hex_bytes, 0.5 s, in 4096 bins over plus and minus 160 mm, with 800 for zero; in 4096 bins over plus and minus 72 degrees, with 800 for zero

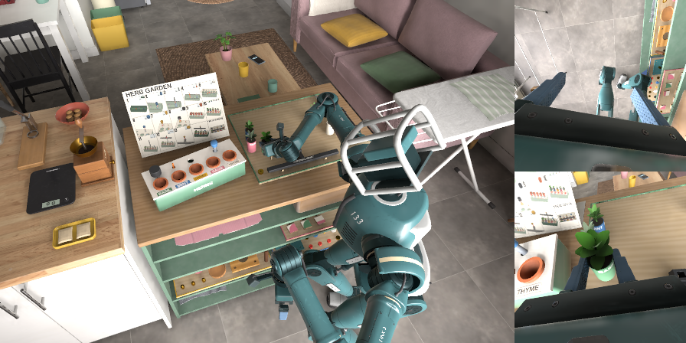R 23 1043 1095, -39 50 77, 89 1 45, 39. L 57 996 414, 0 100 0, 3 0 100, 110. Base. Camera 1174, -1 75 67, 100 2 0

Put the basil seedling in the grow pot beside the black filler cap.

6A42554B697F80371EABB800800800800800800000800800800
